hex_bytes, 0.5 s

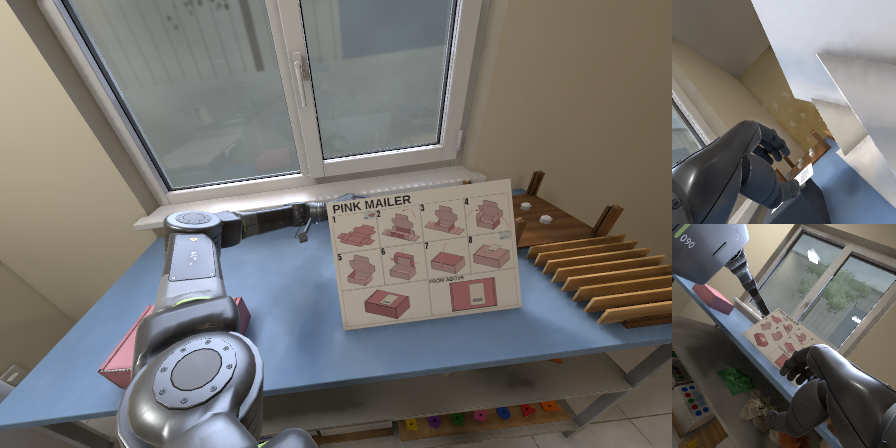R 387 408 -44, -34 79 51, -44 -62 65, 52, tips 15 13 124, 21 80 125, 4 80 125, -13 81 122, -27 83 110. L 55 391 590, 80 60 6, -60 78 14, 35, tips 15 -22 125, 21 -72 125, 4 -72 125, -12 -72 121, -27 -74 109. Base. Head 54 29. Camera 518, -6 55 83, 99 12 0

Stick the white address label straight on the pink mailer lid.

7FC7FF8028008008007508008008008008008008008008008008008008008008008228DAA829BA7AA805A1B800800800800800800800800800800800800800800800800800800800800
